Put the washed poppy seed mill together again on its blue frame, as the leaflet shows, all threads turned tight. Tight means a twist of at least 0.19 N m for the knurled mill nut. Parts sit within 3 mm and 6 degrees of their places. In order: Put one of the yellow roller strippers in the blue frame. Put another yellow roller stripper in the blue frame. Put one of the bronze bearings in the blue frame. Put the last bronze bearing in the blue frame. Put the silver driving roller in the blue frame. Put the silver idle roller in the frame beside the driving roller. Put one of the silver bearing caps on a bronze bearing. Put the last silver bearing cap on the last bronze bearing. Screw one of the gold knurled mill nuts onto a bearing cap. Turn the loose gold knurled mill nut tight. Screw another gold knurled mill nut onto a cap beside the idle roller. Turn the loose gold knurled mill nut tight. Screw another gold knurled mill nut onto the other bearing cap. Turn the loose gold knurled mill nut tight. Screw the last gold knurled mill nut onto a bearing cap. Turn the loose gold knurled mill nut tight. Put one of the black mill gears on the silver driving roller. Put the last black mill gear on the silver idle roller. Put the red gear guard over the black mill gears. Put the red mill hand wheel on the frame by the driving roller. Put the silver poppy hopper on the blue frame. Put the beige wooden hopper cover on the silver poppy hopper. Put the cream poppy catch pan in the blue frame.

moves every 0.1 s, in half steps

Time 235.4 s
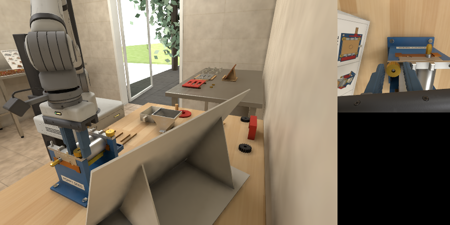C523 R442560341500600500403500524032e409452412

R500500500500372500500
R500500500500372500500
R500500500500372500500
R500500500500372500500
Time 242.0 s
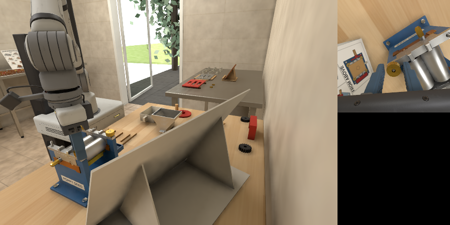C523 R442560341500600500431500572032e409452412

R500500500500372500500
R500498500500370500500
R500500500502370499500
R500500500502372499500
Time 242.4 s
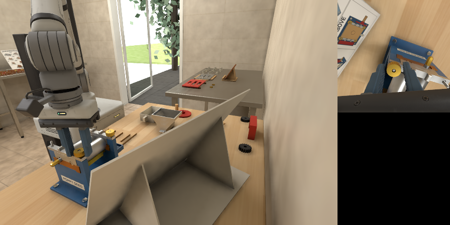C523 R442560341500600500400500490032e409452412

R500500500500372500500
R500500500500372500500
R500500500500372500500
R500500500500372500500
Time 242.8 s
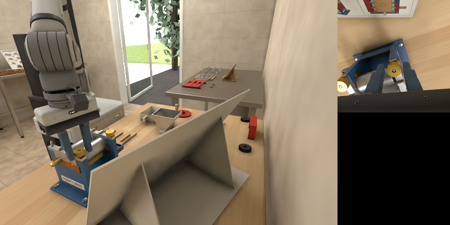C523 R442560341500600500445500416032e409452412

R500500500499372498500
R498498501500372500500
R498498501500372500500
R500500500500372500500
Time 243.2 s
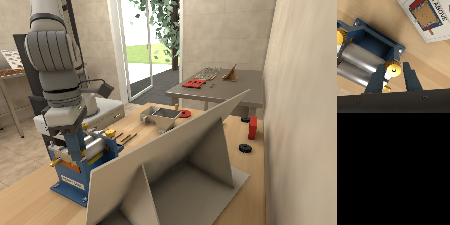C523 R442560341500600500531500405032e409452412

R500500500500372500500
R500500500500372500500
R500500500500372500500
R500500500500372500500
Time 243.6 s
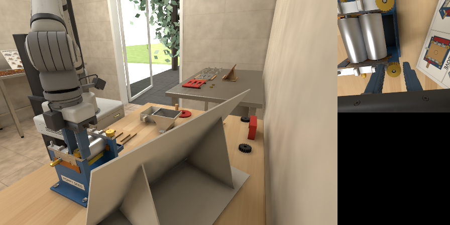C523 R442560341500600500594500465032e409452412

R500500500502380499468
R500500500502422499500
R500500500499468498500
R500498500499494498500
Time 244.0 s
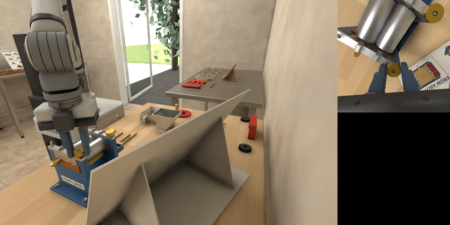C523 R442560341500600500598500521024e409452412

hold
hold
R500498500500508500500
R500498500500550500500
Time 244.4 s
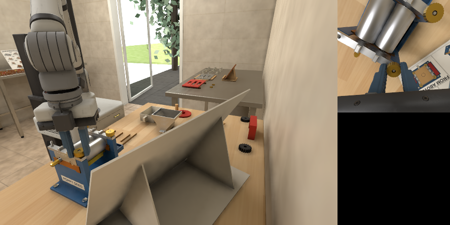C523 R442560341500600500599500517024e409452412

R500498500500596500500
R500498500500622500500
R500498500500628500500
R500498500500628500500
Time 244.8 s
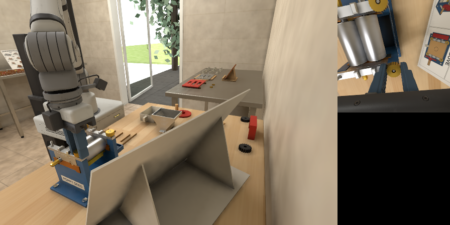C523 R442560341500600500578499438024e409452412

R500498500500628500500
R500498500501628502500
R500498500501628502500
R500498500500628500500
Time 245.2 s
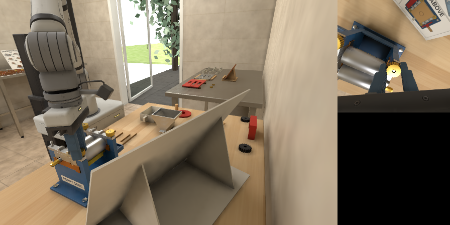C523 R442560341500600500501500400024e409452412

R500498500500630500500
R500498500500630500500
R500498500500628500500
R500498500500628500500
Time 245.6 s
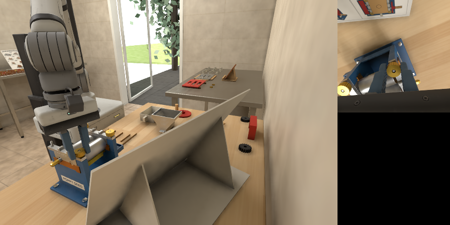C523 R442560341500600500422500437024e409452412

R500498500500628500500
R500498500500628500500
R500498500500628500500
R501498502500628500500
